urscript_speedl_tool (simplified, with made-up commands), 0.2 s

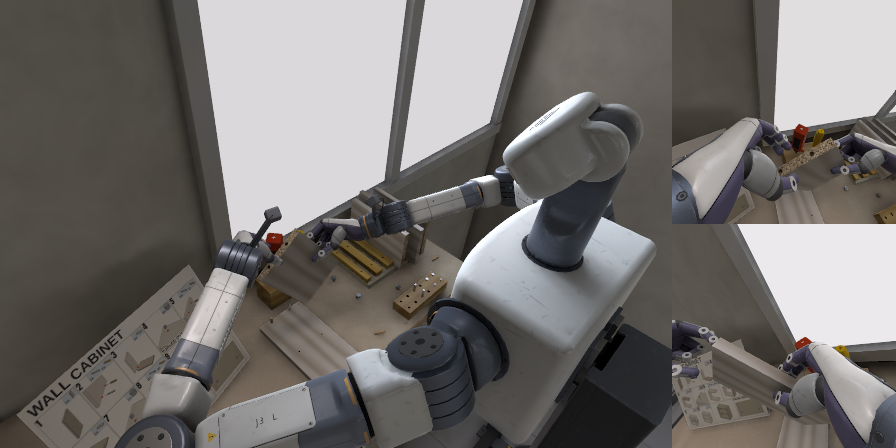R -31 768 811, -63 47 -62, -70 0 72, 10, tips 14 33 124, 24 59 125, 5 59 125, -10 43 56, -22 42 51. L -119 691 723, 47 76 45, 70 -1 -72, 36, tips 15 -21 124, 24 -72 125, 6 -73 125, -10 -41 66, -21 -39 59. Base. Camera 1031, 2 64 77, 100 -4 0

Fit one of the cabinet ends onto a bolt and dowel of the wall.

right: speedl(in_tool([0.003, -0.005, -0.002, 0.00, 0.00, 0.00]), a=5)
right: rq_move(255)
right: set_thumb([0.000, 0.000, 0.000])
right: set_index([0.000, 0.000, 0.000])
right: set_middle([0.000, 0.000, 0.000])
right: set_ring([0.000, 0.000, 0.000])
right: set_little([0.000, 0.000, 0.000])
left: speedl(in_tool([0.000, 0.000, 0.000, 0.00, 0.00, 0.00]), a=5)
left: rq_move(158)
left: set_thumb([0.000, 0.000, 0.000])
left: set_index([0.000, 0.000, 0.000])
left: set_middle([0.000, 0.000, 0.000])
left: set_ring([0.000, 0.000, 0.000])
left: set_little([0.000, 0.000, 0.000])
set_base([0.000, 0.000, 0.00])
